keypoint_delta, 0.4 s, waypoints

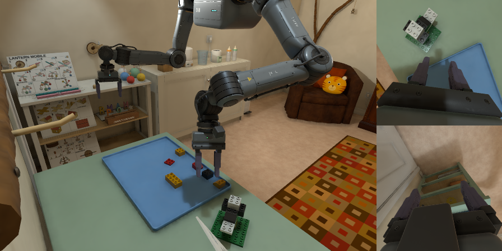R -397 414 1157, -2 100 -7, 90 5 44, 94. L 69 441 568, 1 93 -38, -100 -1 -4, 44. Base. Camera 1357, 1 45 89, 100 -2 0

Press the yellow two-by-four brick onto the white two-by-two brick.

R500500500 L403528568547502487531502543 B500500500
